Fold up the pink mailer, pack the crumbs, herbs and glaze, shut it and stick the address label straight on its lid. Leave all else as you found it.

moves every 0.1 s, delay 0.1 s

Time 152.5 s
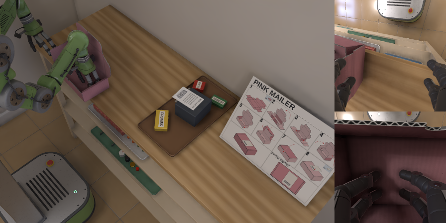C553 R412809526500600501430500572030t518477646i518523646m482523646r482478646e383752455 L355794565527594479426534558126t518569647i518422642m482430646r482570646e308753510

Ri500503502r500499501 L480510533500507500500t500499500i500509503m500503500r500497500
Rr500499501 L497506530500508501500t500497499i500509501m500505500r500495500
L514501524501509501500t500497500i500506501m500505500r500495500
Ri500504502 L524499518501508500500t500497500i500505500m500505500r500495500
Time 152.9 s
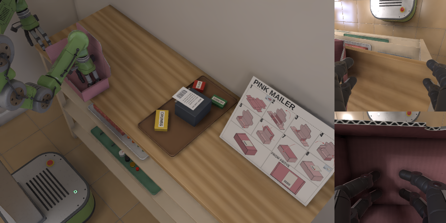C553 R412809526500600501430500572030t518477646i518522646m482523646r482477646e383752455 L348797579525594475432535564120t518568647i518432647m482433647r482567647e310751521

L525499512501507500500t500497500i500505500m500504500r500496500
Rr500499501 L515499506t500497500
L505499501t500497500
Lt500500501i500503500m500503500r500497500
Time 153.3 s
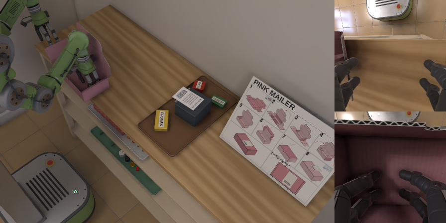C553 R412809526500600501430500572030t518477646i518522646m482523646r482477646e383752455 L357797585522594474439535571109t518564647i518439647m482438647r482562647e315749530

Lt500495501i500511501m500511501r500489501
Ri500505502 Lt500488501i500519501m500520501r500480501
L500500499t500481501i500527500m500527500r500473500
Rr500498501 Lt500500499i500499499m500498499r500501499
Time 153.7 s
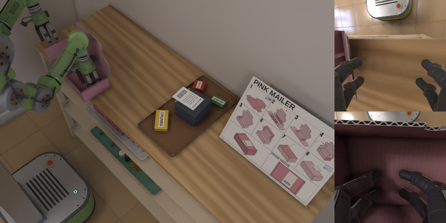C553 R412809526500600501430500572030t518477646i518523646m482523646r482477646e383752455 L357797585523594474438534571092t518557648i518449647m482449647r482551647e315749530

Lt500501498i500496499m500495499r500504499
Lt500498498i500498499m500498499r500502499
Lt500488499i500510499m500510499r500490499
Lt500486500i500512500m500512500r500488500
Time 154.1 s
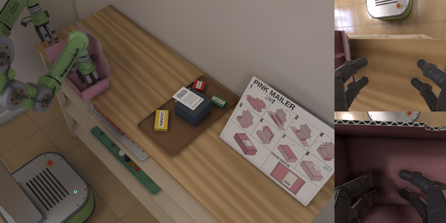C553 R412809526500600501430500572030t518477646i518523646m482523646r482477646e383752455 L357797585523594474438534571080t518551647i518455647m482454647r482545647e315749530

Lt500488500i500505500m500510500r500495500
Lt500490500i500505500m500505500r500495500
Lt500495500m500504500r500496500
Li500505500m500505500r500495500
